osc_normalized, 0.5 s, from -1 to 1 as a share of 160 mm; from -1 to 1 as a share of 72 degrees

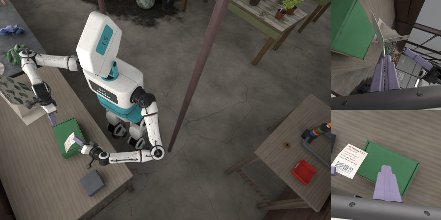R 420 -198 268, 27 10 -96, -17 -97 -15, 0. L 419 -33 224, -4 -97 -26, 43 -25 87, 0. Base. Camera 543 572 1329, -48 -20 -85, -52 85 10

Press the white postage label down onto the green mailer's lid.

[0.068, -0.075, -0.221, 0.053, 0.051, -0.146, 1.00, -0.203, -0.635, -0.129, -0.044, -0.005, -0.019, 1.00, 0.000, 0.000, 0.000]
